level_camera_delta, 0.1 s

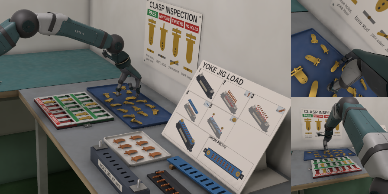R -38 638 1716, -16 99 -7, 87 17 46, 52, tips 15 1 125, 15 91 125, 6 44 74. Base. Camera 672, 2 35 94, 100 -6 0

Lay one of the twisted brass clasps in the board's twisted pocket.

R508505507508507494484t500512487i500489485m500500500
